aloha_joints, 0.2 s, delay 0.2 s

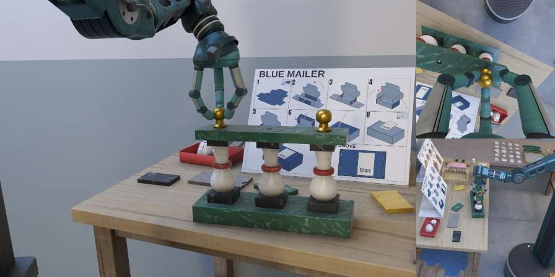R joints 27 50 51 -42 -106 -93, 512 -305 231, -6 1 -100, 59 81 -3, 25, tips 0 -21 151, 18 10 151, -18 10 151. Torso joints 825. Base. Camera -441 -268 428, 97 -1 -25, -3 -100 -6
[0.474, 0.868, 0.890, -0.741, -1.851, -1.617, 0.17, 0.000, -0.021, 0.151, 0.018, 0.010, 0.151, -0.018, 0.010, 0.151, 0.825, 0.000, 0.000, 0.000]

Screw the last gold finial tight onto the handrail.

[0.494, 1.014, 0.579, -0.664, -1.930, -1.270, 0.08, 0.000, -0.021, 0.151, 0.018, 0.010, 0.151, -0.018, 0.010, 0.151, 0.824, 0.000, 0.000, 0.000]
